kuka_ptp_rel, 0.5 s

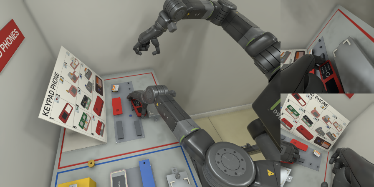R joints 131 76 -111 106 -98 71 -145, 480 -398 1079, 0 0 -100, 100 -5 0, 31, tips 15 15 108, 16 79 108, 6 44 74, -9 40 66, -21 39 60. L joints 82 -17 -92 51 64 -47 -1, 535 -248 871, 28 10 -95, -33 94 0, 96, tips 15 15 122, 21 -110 122, 4 -109 124, -12 -104 122, -28 -103 103. Torso joints 274. Base. Camera 526 195 1470, -1 -67 -74, -100 4 -3

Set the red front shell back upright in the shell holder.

R: GRIP(31.0)
L: PTP_REL {A1 0.13, A2 -0.03, A3 0.16, A4 -0.10, A5 0.16, A6 -0.13, A7 -0.20}
L: GRIP(93.8)
L: SET_thumb({thumb_x 0.0, thumb_y -2.8, thumb_z 0.6})
L: SET_index({index_x -0.8, index_y 2.9, index_z 0.5})
L: SET_middle({middle_x 0.0, middle_y 1.9, middle_z 0.2})
L: SET_ring({ring_x 0.1, ring_y 1.3, ring_z -0.1})
